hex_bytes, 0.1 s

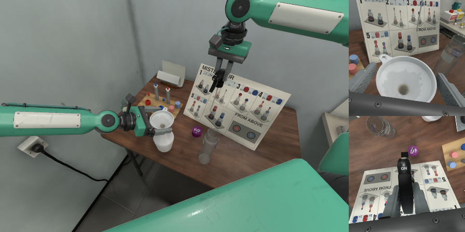R 166 303 445, 0 100 -1, -83 0 55, 21. L -46 455 369, 83 40 38, 42 1 -91, 107. Base. Head -18 49. Camera 665, 0 76 65, 100 0 0

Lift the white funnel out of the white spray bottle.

800800800800800800FFF8008008008008008000DF800800800800800
